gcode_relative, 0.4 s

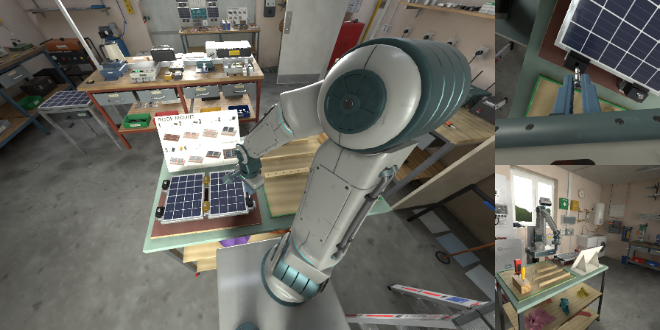R 349 71 167, -1 0 -100, 87 50 -1, 9. Base. Camera 0 137 738, 64 -11 -76, -17 -99 0

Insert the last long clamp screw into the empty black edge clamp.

G91 G1 X-2.3 Y-0.5 Z-20.3 A1.5 B0.2 C0.0 S0.5
